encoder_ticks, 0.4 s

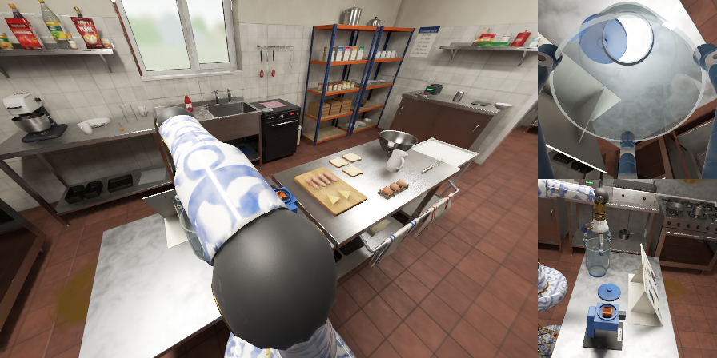R joints 72 -12 76 97 12 86 -104, 401 94 330, 1 0 -100, -28 96 0, 128, tips 0 -72 148, 63 36 148, -62 36 148. Torso joints 576. Base. Camera 15 109 714, 69 -39 -61, -49 -87 0
2870,1912,2916,3149,2182,3023,870,128,0,-72,148,63,36,148,-62,36,148,576,0,0,2048

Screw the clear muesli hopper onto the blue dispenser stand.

2939,2034,2905,3051,2058,3095,909,113,0,-46,150,25,13,148,-25,16,149,576,0,0,2048
